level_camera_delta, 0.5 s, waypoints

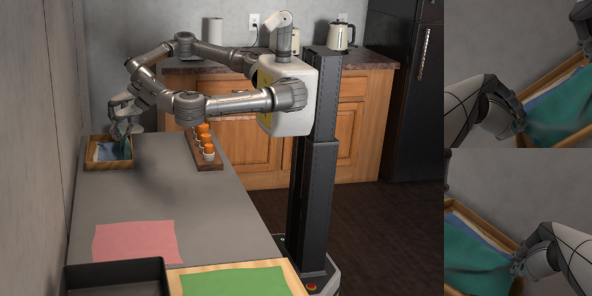R -436 742 2085, -9 100 -2, -97 -9 -22, 0, tips 18 47 135, 26 58 136, 5 52 135, -11 51 131. L -380 735 1904, -10 100 -2, 97 10 21, 0, tips 17 -43 134, 24 -57 133, 5 -53 130, -11 -73 132. Base. Camera 853, 1 38 93, 100 -3 0

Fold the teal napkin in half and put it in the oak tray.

R496512499501500496500t506540477i494475488m501489494r500500500 L489510499500500500500t501496499i500506498m500501499r500500500 B500500500
